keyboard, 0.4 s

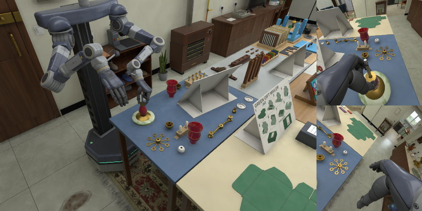R -196 586 798, 1 100 1, 72 0 -69, 96, tips 15 -12 123, 21 106 124, 4 106 125, -13 107 122, -28 104 102. L -101 784 1008, -20 89 -41, -91 -1 42, 16, tips 15 -24 124, 15 -67 125, 6 -45 63, -10 -43 56, -22 -42 51. Base. Camera 917, 0 63 78, 100 0 0

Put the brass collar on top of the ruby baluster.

R> d54 f78 s2 i5 e8 l5 L> d4 r12 w6 z7 thumb 0 9 1 index -1 -9 1 ring 0 2 0
